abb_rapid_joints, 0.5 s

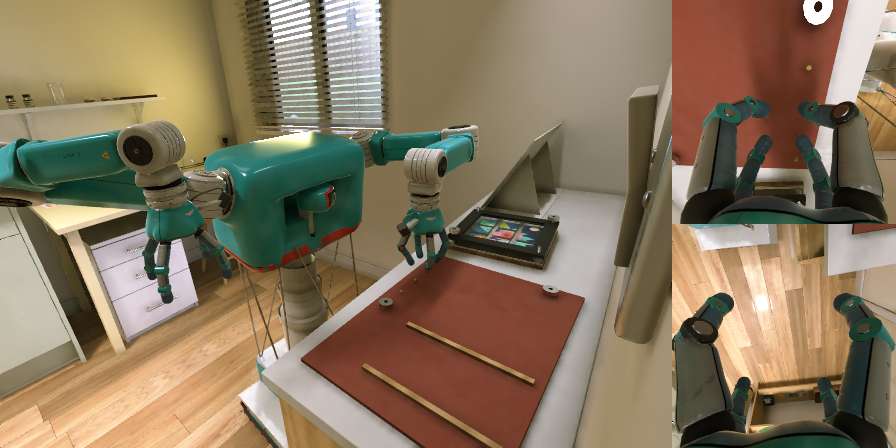R joints 89 119 -60 135 122 -95 89, 273 -404 192, 0 0 -100, 65 -76 0, 120, tips 0 -67 123, 66 0 123, 0 66 123, -66 0 124. L joints 98 32 -72 93 -85 92 -49, 451 34 89, 0 0 -100, -64 -77 0, 41, tips 0 27 123, 27 0 123, 0 -27 123, -27 0 123. Torso joints 286. Base. Camera 823 -555 472, -69 62 -38, 69 72 -8
T_ROB_R: MoveAbsJ [88.9,119.2,-59.6,134.8,121.7,-94.6,89.3], vmax, fine, tool0;
T_ROB_R: g_MoveTo 119.7;
T_ROB_R: Set_thumb [0.0,-66.8,123.0];
T_ROB_R: Set_index [66.3,0.0,123.0];
T_ROB_R: Set_middle [0.0,66.3,123.0];
T_ROB_R: Set_ring [-66.3,0.0,123.5];
T_ROB_L: MoveAbsJ [97.8,32.4,-71.7,93.0,-84.7,91.8,-48.7], vmax, fine, tool0;
T_ROB_L: g_MoveTo 40.9;
T_ROB_L: Set_thumb [0.0,27.2,122.8];
T_ROB_L: Set_index [27.1,0.0,122.7];
T_ROB_L: Set_middle [0.0,-27.1,122.9];
T_ROB_L: Set_ring [-27.0,0.0,122.9];
Set_torso [285.6];
Set_base [0.0,0.0,0.0];

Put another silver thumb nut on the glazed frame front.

T_ROB_R: MoveAbsJ [88.9,119.1,-59.6,134.8,121.7,-94.6,89.4], vmax, fine, tool0;
T_ROB_R: g_MoveTo 119.9;
T_ROB_R: Set_thumb [0.0,-66.7,123.0];
T_ROB_R: Set_index [66.6,0.0,123.0];
T_ROB_R: Set_middle [0.0,65.7,123.3];
T_ROB_R: Set_ring [-66.6,0.0,123.4];
T_ROB_L: MoveAbsJ [101.0,15.3,-73.7,80.9,-86.6,89.4,-41.4], vmax, fine, tool0;
T_ROB_L: g_MoveTo 40.8;
T_ROB_L: Set_thumb [0.0,27.3,122.8];
T_ROB_L: Set_index [26.6,0.0,122.6];
T_ROB_L: Set_middle [0.0,-26.6,122.9];
T_ROB_L: Set_ring [-26.3,0.0,122.9];
